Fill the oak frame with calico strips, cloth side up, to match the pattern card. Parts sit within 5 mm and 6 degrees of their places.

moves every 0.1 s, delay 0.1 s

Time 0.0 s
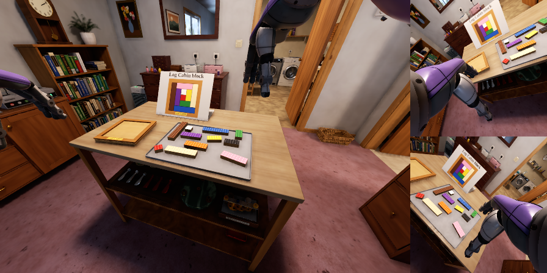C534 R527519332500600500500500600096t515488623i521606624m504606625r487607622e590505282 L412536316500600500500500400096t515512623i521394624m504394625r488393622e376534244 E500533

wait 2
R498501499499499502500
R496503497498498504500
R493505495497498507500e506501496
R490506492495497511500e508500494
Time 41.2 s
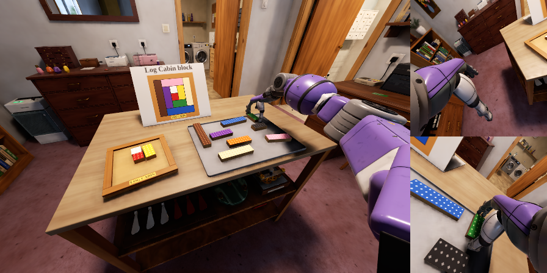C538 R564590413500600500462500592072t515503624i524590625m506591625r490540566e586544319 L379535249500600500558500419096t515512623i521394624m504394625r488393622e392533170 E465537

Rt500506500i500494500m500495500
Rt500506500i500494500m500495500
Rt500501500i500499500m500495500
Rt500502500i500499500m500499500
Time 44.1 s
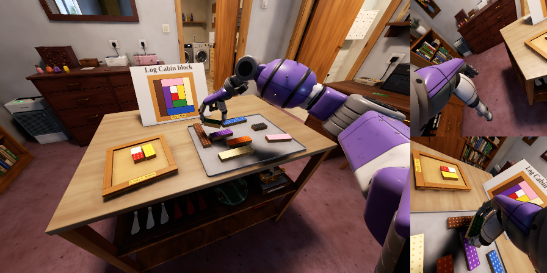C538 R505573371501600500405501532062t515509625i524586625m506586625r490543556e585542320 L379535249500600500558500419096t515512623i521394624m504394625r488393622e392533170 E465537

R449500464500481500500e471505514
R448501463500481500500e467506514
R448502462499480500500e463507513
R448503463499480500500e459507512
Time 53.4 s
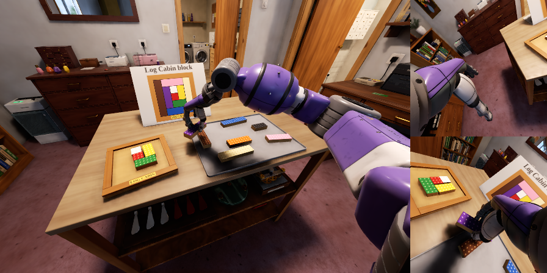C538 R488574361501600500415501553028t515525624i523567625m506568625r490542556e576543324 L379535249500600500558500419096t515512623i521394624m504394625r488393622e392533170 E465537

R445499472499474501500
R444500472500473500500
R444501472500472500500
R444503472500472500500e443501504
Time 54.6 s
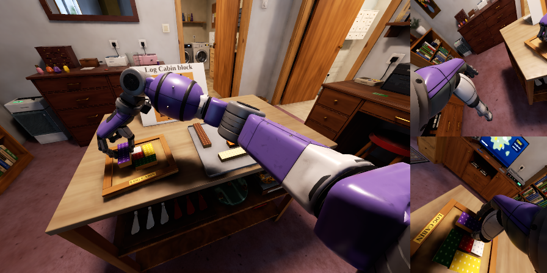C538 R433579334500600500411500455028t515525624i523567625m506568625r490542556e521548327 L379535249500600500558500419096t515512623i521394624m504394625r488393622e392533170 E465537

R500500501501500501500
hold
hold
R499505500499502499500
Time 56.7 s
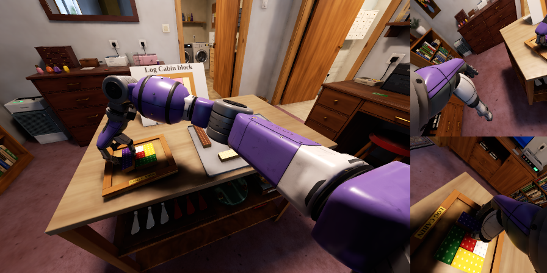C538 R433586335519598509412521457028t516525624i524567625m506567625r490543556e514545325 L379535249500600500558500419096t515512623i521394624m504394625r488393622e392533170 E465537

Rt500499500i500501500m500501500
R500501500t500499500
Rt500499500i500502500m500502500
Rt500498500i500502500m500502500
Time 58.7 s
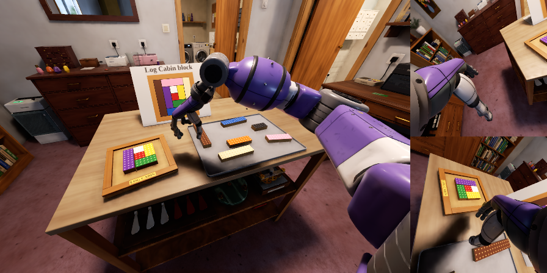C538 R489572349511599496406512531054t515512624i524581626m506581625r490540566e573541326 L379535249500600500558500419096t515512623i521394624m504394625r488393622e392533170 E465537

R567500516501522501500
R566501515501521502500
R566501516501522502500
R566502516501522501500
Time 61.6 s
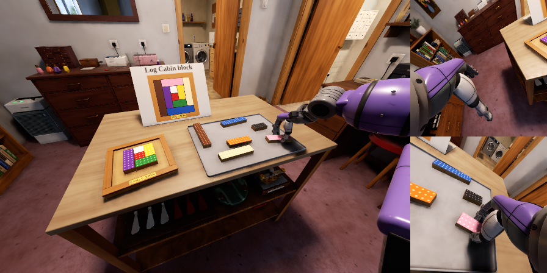C538 R578590370500600500492500600031t515521624i524567626m506567626r490540566e616524282 L379535249500600500558500419096t515512623i521394624m504394625r488393622e392533170 E465537

Rt502523494i498488497m499491496r500500497
Rt503530490i498485495m499488495
Rt503528491m499488495r500500497
R500499500t503528491i498484495m500486495r500500497
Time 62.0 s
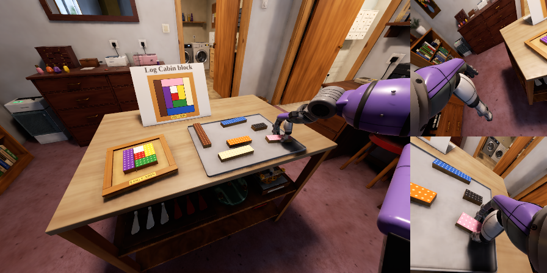C538 R578590370500600500492500600028t515523624i524566626m506567625r490540563e616524282 L379535249500600500558500419096t515512623i521394624m504394625r488393622e392533170 E465537

R500496500501500499500
R500491499r500500497
R500484499
R498479500r500501497
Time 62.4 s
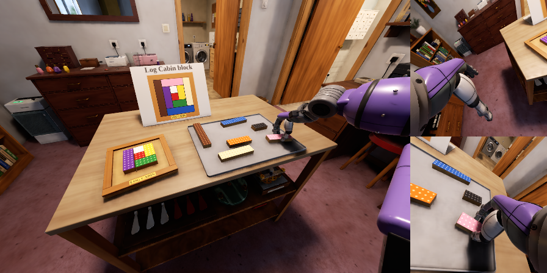C538 R578589369501600501492500600028t515523624i524566626m507566625r490540560e616524281 L379535249500600500558500419096t515512623i521394624m504394625r488393622e392533170 E465537

R487478499500498500500
R472479497500496500500e498505507
R455483496500496500500r500501499e495509516
R445487495500496500500e491511524
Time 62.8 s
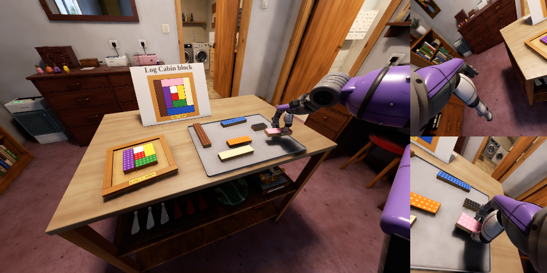C538 R573580369501600501489499599028t515523624i524566626m507566625r490541557e616524281 L379535249500600500558500419096t515512623i521394624m504394625r488393622e392533170 E465537

R438490494500495500500
R435492494499495500500r500501499
R434494494499495500500
R434496494500495500500
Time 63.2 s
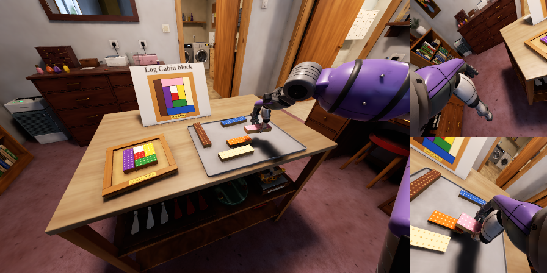C538 R548575367501600501483500599028t515523624i524566626m507566625r490542556e611528294 L379535249500600500558500419096t515512623i521394624m504394625r488393622e392533170 E465537

R434496494500495501500
R434497494500495501500
R433498494500495500500e453517540
R435499494500496500500e449513536
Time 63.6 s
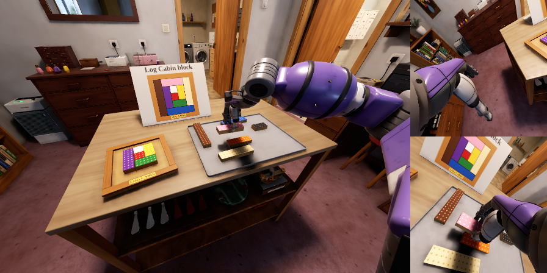C538 R520573364500600500476500597028t515523624i524566626m507566625r490543555e596537312 L379535249500600500558500419096t515512623i521394624m504394625r488393622e392533170 E465537

R435499493501496500500e447511531
R434500493500495500500
R434500494500495500500
R435502493500496500500
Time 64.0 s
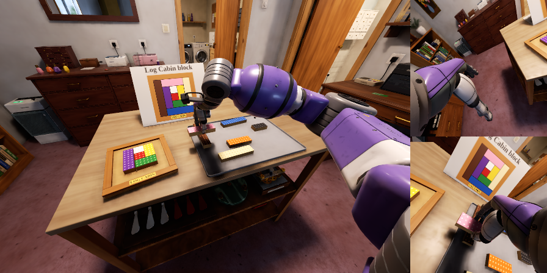C538 R489573361500600500469500595028t515523624i524566626m507566625r490543555e567544328 L379535249500600500558500419096t515512623i521394624m504394625r488393622e392533170 E465537

R434502493501496501500e440503512
R434502494501495501500
R434503494501495500500
R436505494500495500500
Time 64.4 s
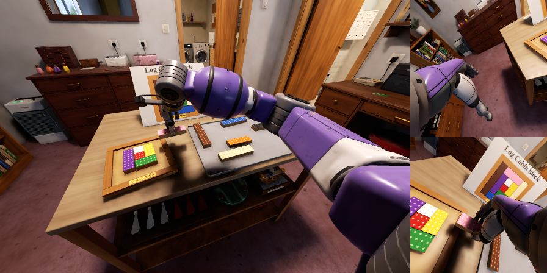C538 R465574359500600500464500593028t515523624i524566626m507566625r490543555e547545331 L379535249500600500558500419096t515512623i521394624m504394625r488393622e392533170 E465537

R441507494500495501500
R448508495501495501500t504529491e456498492
R462509496501496501500
R477508498501497501500
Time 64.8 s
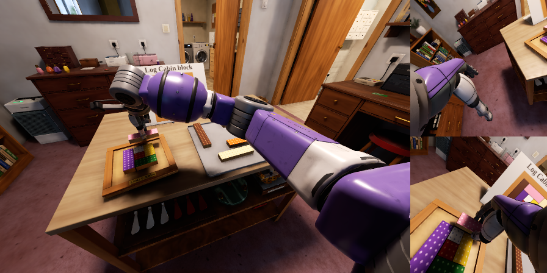C538 R438577356501600500457500590028t515523624i524566626m507566625r490543555e521544328 L379535249500600500558500419096t515512623i521394624m504394625r488393622e392533170 E465537

R490506500
R497503501
hold
R500501500
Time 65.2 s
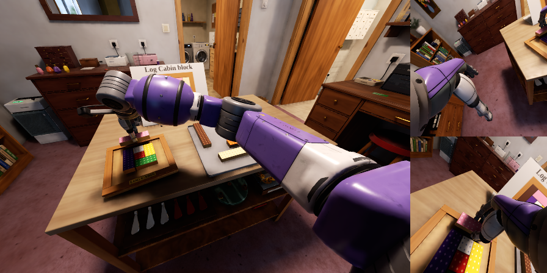C538 R434579356500600501455499589028t515523624i524566626m507566625r490543555e519545327 L379535249500600500558500419096t515512623i521394624m504394625r488393622e392533170 E465537

hold
hold
R500505500499500500500
R499510500499501500500
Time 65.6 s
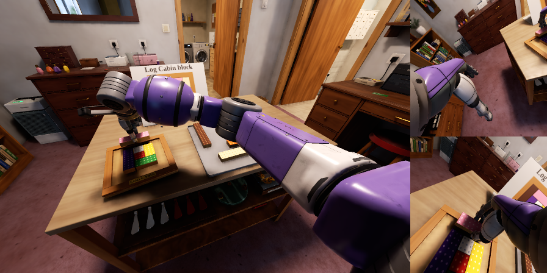C538 R434579356500600501455499589028t515523624i524566626m507566625r490543555e519545327 L379535249500600500558500419096t515512623i521394624m504394625r488393622e392533170 E465537

R499511500499501500500
R500508499
R501505497
R502503496
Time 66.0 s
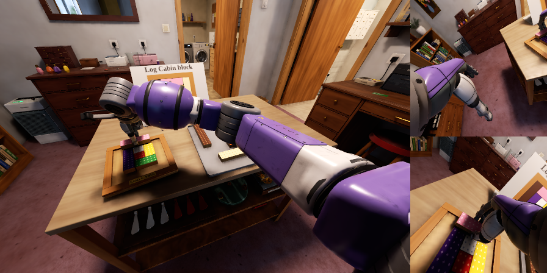C538 R433583356500600499456500590028t515523624i524566626m507566625r490543555e519547327 L379535249500600500558500419096t515512623i521394624m504394625r488393622e392533170 E465537

hold
R501500499499500499500
R499501502494500497500
R498503503490500495500
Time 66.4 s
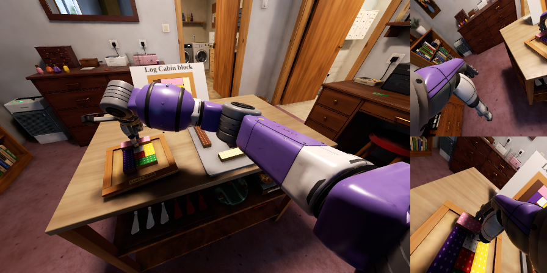C538 R434584354501600499456501590028t516523624i524566626m507566625r490543555e520548327 L379535249500600500558500419096t515512623i521394624m504394625r488393622e392533170 E465537

R497504504487500493500
R498505504488500494500
R499503502493500496500
R500501501498500499500
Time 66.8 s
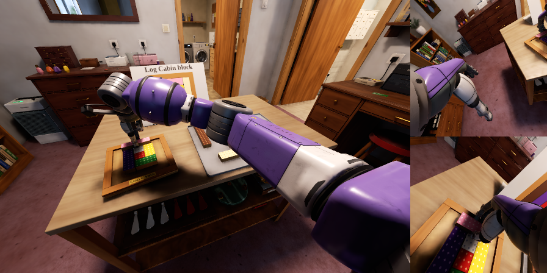C538 R433585355509598483457519588028t516523624i524566626m507566625r490543555e513545325 L379535249500600500558500419096t515512623i521394624m504394625r488393622e392533170 E465537

hold
hold
Rt502522494i498488497m499490497
R500501500t501508499i499496499m500497499
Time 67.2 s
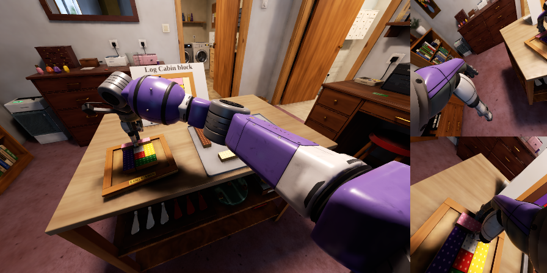C538 R433586355510598481457521588028t516523624i524566626m507566625r490543555e512545324 L379535249500600500558500419096t515512623i521394624m504394625r488393622e392533170 E465537

Rt500499500i500501500m500501500
Rt500499500
Rt500499500i500503500m500502500
R500500500t500499500i500504500m500503500
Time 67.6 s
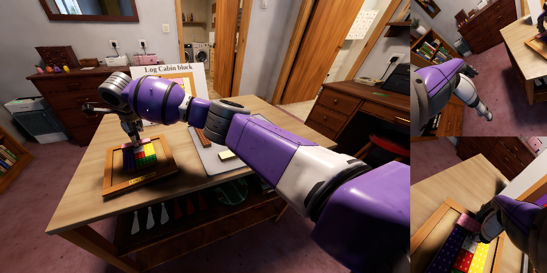C538 R433586355510598481457521588032t515520625i524566625m507567625r490543555e512545324 L379535249500600500558500419096t515512623i521394624m504394625r488393622e392533170 E465537

R500494500t500496499i500509500m500506500r500499502
R500486500t500491499i500516500m500511500r500499505
R500478500t500493500m500510500r500498507
R503475499i500506500r500498506
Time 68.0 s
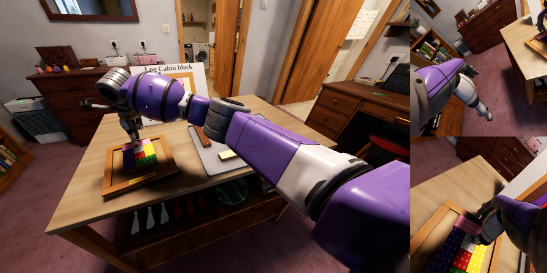C538 R433582355510598481457521588049t515514624i524579625m507577626r490542559e512544324 L379535249500600500558500419096t515512623i521394624m504394625r488393622e392533170 E465537

R518478498501501501500t500500501r500499505e518490509
R536484497503502501500t500501500i500499500
R553489496503502501500r500500502
R562493494503502502500
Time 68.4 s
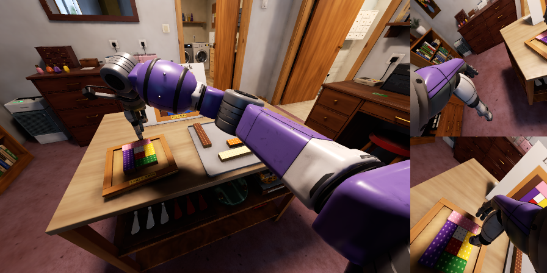C538 R443574355508598484458518589053t515512625i524582625m507581625r490540565e519541328 L379535249500600500558500419096t515512623i521394624m504394625r488393622e392533170 E465537

R566497494503502502500
R570499494503502501500
R570500494502501501500e570501495
R569501494502501501500e571496489
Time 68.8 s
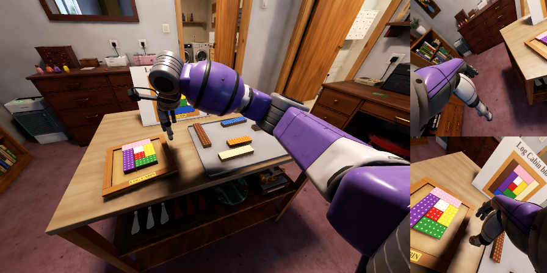C538 R471572352504599489460512591053t515513624i524581625m507581625r490540566e547545331 L379535249500600500558500419096t515512623i521394624m504394625r488393622e392533170 E465537

R570502493503502501500
R570504493503502500500
R570504493503502501500
R570506493503502501500
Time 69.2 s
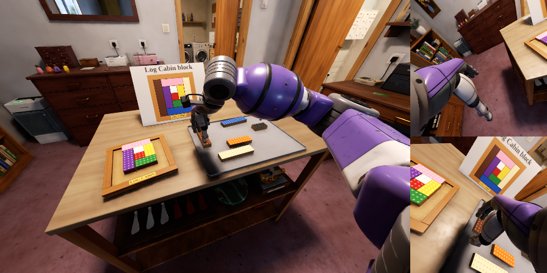C538 R503573349502600495462505592053t515513624i524581625m507581625r490540566e585541320 L379535249500600500558500419096t515512623i521394624m504394625r488393622e392533170 E465537

R564507493503502501500
R556509495502502501500
R539509496502501501500
R524509498
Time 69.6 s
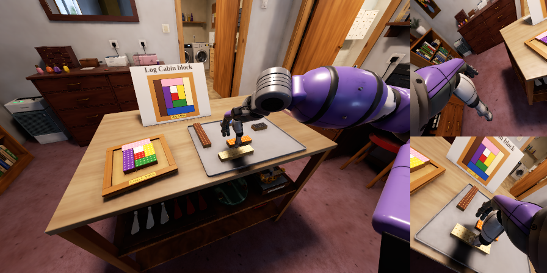C538 R526577347500600499465501594053t515513624i524581625m507581625r490540566e607531300 L379535249500600500558500419096t515512623i521394624m504394625r488393622e392533170 E465537

R512507499501501500500
R504504500
hold
hold
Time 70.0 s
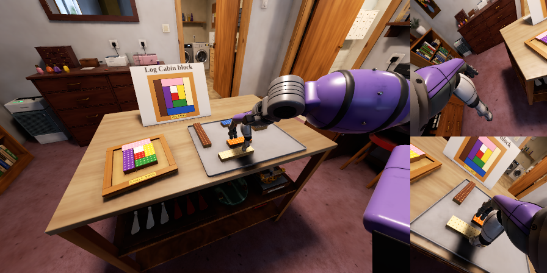C538 R529579347500600500465500594053t515513624i524581625m507581625r490540566e609529297 L379535249500600500558500419096t515512623i521394624m504394625r488393622e392533170 E465537

hold
R501511499t500505500i500495500m500495500
R501521498
R501525498499501500500t500505500i500495500m500495500
R500522500t500504500i500495500m500495500
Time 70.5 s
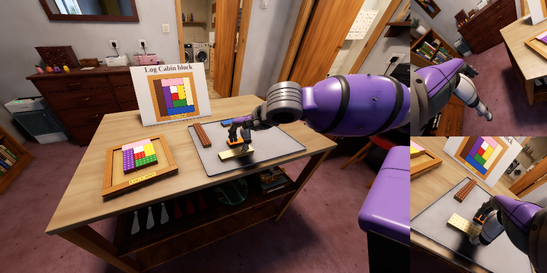C538 R529583347500600500465500594046t515516624i524577625m507577625r490540566e609529297 L379535249500600500558500419096t515512623i521394624m504394625r488393622e392533170 E465537

R500515501500500500500t500504500i500495500m500495500
R500509500t500504500i500495500m500494500
R500503500t500504500i500495500m500494500
Rt500504500i500495500m500494500
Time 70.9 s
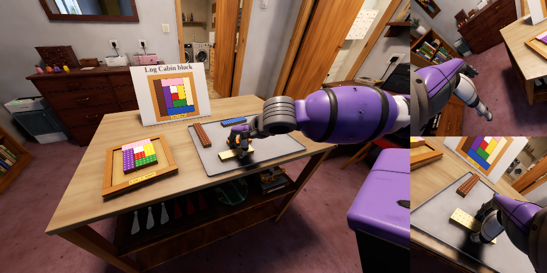C538 R529590347500600500466500594035t515521624i524571625m507571626r490540566e608530297 L379535249500600500558500419096t515512623i521394624m504394625r488393622e392533170 E465537

Rt500499500i500495500m500499500
Rt500501500i500499500m499498499
Rt501513498i499496499m499494498r500500499
Rt502524494i498491497m499489496r500500497
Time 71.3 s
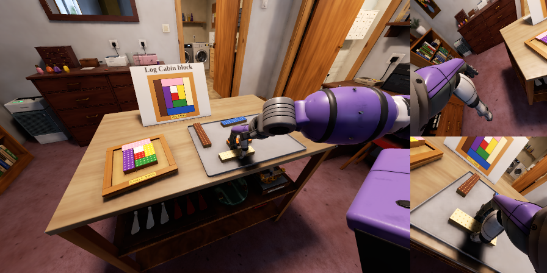C538 R529590347500600500466500594031t515521625i524567626m506567625r490540566e608530298 L379535249500600500558500419096t515512623i521394624m504394625r488393622e392533170 E465537

Rt503530490i498487496m500486494
Rr500500497
Ri498485496m499485494r500500497
R500496499t502528491r500500497
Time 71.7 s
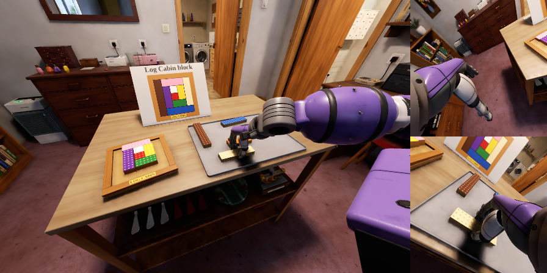C538 R529590347500600500466500594028t516524624i524567625m507567625r490540562e608530298 L379535249500600500558500419096t515512623i521394624m504394625r488393622e392533170 E465537

R500492499r500500497
R500485500
R499479500501499500500r500501497
R491476500500491500500
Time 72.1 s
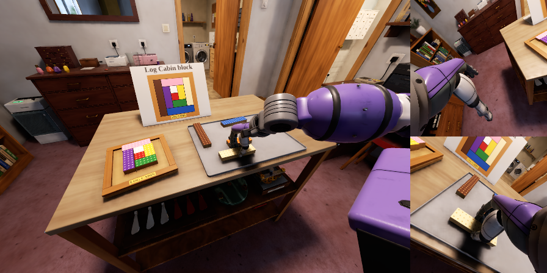C538 R529587346500600500466500594028t516524624i523567626m506566625r490540559e609529297 L379535249500600500558500419096t515512623i521394624m504394625r488393622e392533170 E465537

R482477501500482500500
R468480503500474500500t501529490r500501499
R457484503500470500500
R447488503500467500500
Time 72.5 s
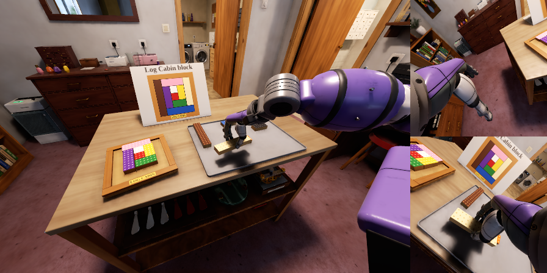C538 R520577347500600500441500581028t515524624i523567626m506566625r490542556e604533304 L379535249500600500558500419096t515512623i521394624m504394625r488393622e392533170 E465537

R444491503500466500500r499501499e463519538
R442494503500466501500e455518537
R441495503500466501500e449518535
R441501503500465500500e443518532
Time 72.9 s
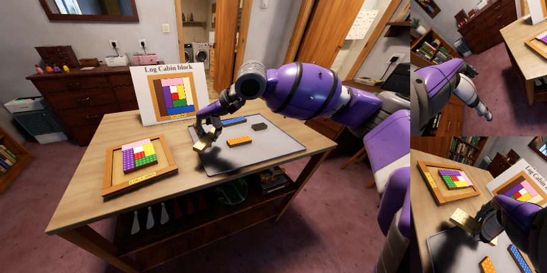C538 R499573348500600500413500549028t515524624i523567626m506567625r489543555e591539316 L379535249500600500558500419096t515512623i521394624m504394625r488393622e392533170 E465537

R442501503501465500500
R443503503501466501500
R445505503500467501500
R452508503500469500500
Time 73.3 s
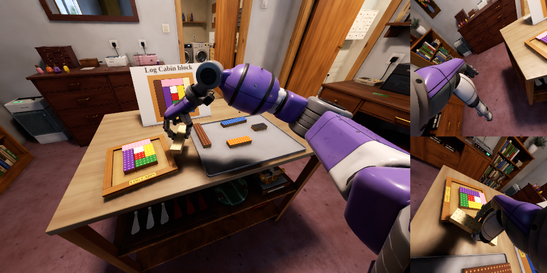C538 R471574350500600499400500494028t515524624i523567626m506567625r489543555e558547329 L379535249500600500558500419096t515512623i521394624m504394625r488393622e392533170 E465537

R461510502501472500500
R475511501501479501500
R487509501501486501500
R495506501501493500500
